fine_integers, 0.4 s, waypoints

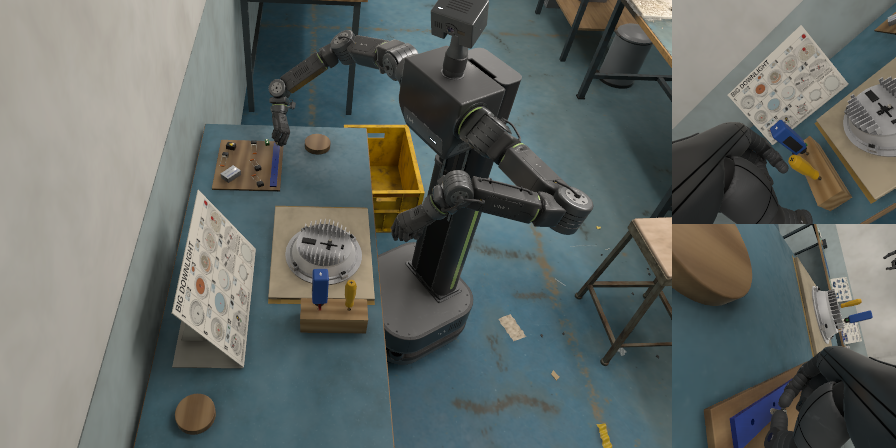R 389 -481 21, 47 6 -88, 0 100 7, 0, tips 15 29 91, 16 46 91, 5 36 59, -9 34 53, -18 33 48. L 419 326 321, 0 0 -100, -91 42 0, 25, tips 13 -13 105, 13 -65 105, 5 -36 63, -8 -34 55, -18 -33 50. Base. Camera 1116 1035 1410, -38 -56 -74, -86 51 5
38870,-48052,2055,295,26540,907,0,1462,2861,9057,1558,4607,9147,528,3629,5898,-851,3386,5307,-1807,3295,4785,41943,32644,32134,16930,-26428,-58,2509,1281,-1309,10461,1282,-6540,10536,543,-3617,6271,-835,-3425,5545,-1761,-3297,4988,0,0,0

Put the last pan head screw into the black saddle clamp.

41606,-33089,6687,-2678,26942,1603,0,1478,3004,8951,1546,4503,9094,520,3625,5932,-860,3414,5329,-1786,3292,4780,41933,32662,32153,16924,-26419,-33,2546,1302,-1305,10468,1286,-6537,10538,460,-3617,6227,-852,-3364,5496,-1734,-3295,4990,0,-8,2
